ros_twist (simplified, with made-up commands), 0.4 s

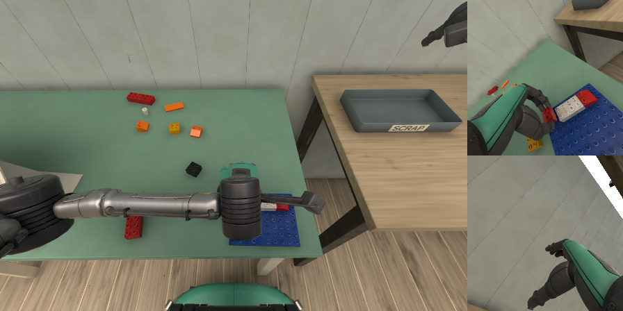R 636 -405 340, 81 -7 -58, 58 -5 82, 96, tips 15 -12 123, 21 106 124, 4 106 125, -13 107 122, -28 104 102. L 365 -27 56, 1 0 -100, -100 3 -1, 26, tips 15 -25 124, 24 -66 125, 6 -66 126, -10 -43 56, -22 -42 51. Base. Head 0 43. Camera 161 0 491, 59 0 -81, 0 -100 0

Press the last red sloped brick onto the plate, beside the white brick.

right_twist: {linear: {x: 0.000, y: 0.000, z: 0.000}, angular: {x: 0.00, y: 0.00, z: 0.00}}
right_gripper: {position: 0.096}
right_thumb: {thumb_x: 0.000, thumb_y: 0.000, thumb_z: 0.000}
right_index: {index_x: 0.000, index_y: 0.000, index_z: 0.000}
right_middle: {middle_x: 0.000, middle_y: 0.000, middle_z: 0.000}
right_ring: {ring_x: 0.000, ring_y: 0.000, ring_z: 0.000}
right_little: {little_x: 0.000, little_y: 0.000, little_z: 0.000}
left_twist: {linear: {x: -0.001, y: -0.005, z: -0.042}, angular: {x: 0.00, y: -0.04, z: -0.02}}
left_gripper: {position: 0.011}
left_thumb: {thumb_x: 0.000, thumb_y: 0.000, thumb_z: 0.000}
left_index: {index_x: 0.000, index_y: 0.000, index_z: 0.000}
left_middle: {middle_x: 0.000, middle_y: 0.000, middle_z: 0.000}
left_ring: {ring_x: 0.000, ring_y: 0.000, ring_z: 0.000}
left_little: {little_x: 0.000, little_y: 0.000, little_z: 0.000}
cmd_vel: {linear: {x: 0.000, y: 0.000}, angular: {z: 0.000}}
head: {pan: 0.00, tilt: 0.00}
